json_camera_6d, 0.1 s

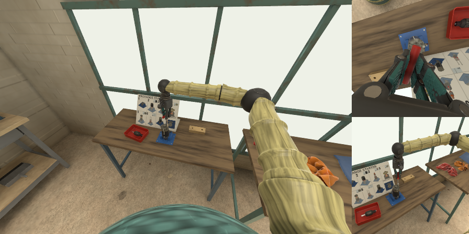R -68 -11 869, 0 76 65, -71 -46 54, 14. Camera 827, 0 -76 -64
{"arm": {"position": [-0.068, -0.011, 0.869], "rotation": [-0.709, 0.456, -0.538, -0.705, -0.458, 0.541], "gripper": 0.014}}

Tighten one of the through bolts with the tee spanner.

{"arm": {"position": [-0.067, -0.011, 0.870], "rotation": [-0.336, 0.608, -0.719, -0.942, -0.218, 0.256], "gripper": 0.000}}
